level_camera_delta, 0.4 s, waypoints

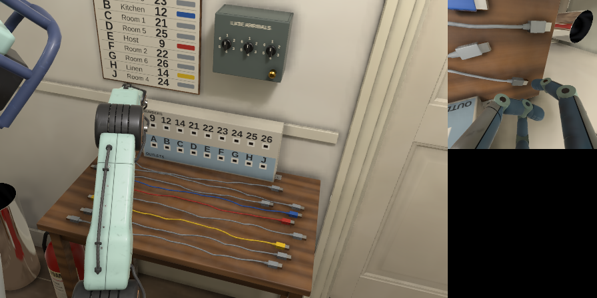R -321 796 1138, -30 91 29, -64 -42 65, 36, tips 0 25 111, 23 13 146, -23 13 146. Base. Camera 843, 3 57 82, 100 -6 0

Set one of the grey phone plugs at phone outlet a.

R507536499503508503501t500500500i500500500m499500500 B500500500
